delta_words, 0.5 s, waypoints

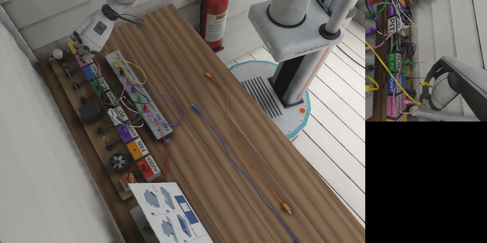R -391 953 798, -64 76 12, -28 -9 -96, 1, tips 25 51 154, 27 80 156, 9 65 88, -15 61 79, -32 60 72. Base. Camera 1119, 0 89 46, 100 0 0

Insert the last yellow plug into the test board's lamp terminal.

R left 74 down 10 away 91 tipaway 4 ccw 1 tipleft 11 close 1t503524488i504478486m500500500r500501500l501500500 B500500500
